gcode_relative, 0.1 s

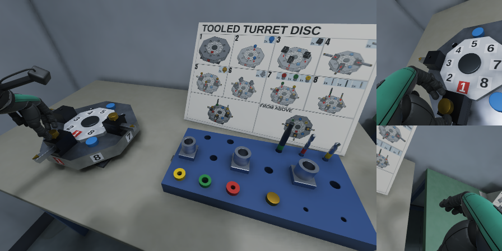R 372 -401 306, 0 1 -100, 90 -43 0, 96, tips 15 -12 123, 21 106 124, 4 106 125, -13 107 122, -28 104 102. L 351 507 106, 0 0 -100, -72 -69 0, 34, tips 15 -22 124, 23 -71 126, 6 -71 125, -10 -40 66, -21 -39 60. Base. Head 17 32. Camera 153 26 384, 72 25 -65, 29 -96 -5

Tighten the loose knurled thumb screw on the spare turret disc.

T2 G91 G1 X-0.2 Y-1.2 Z-2.1 A0.0 B0.0 C0.0 S33.6
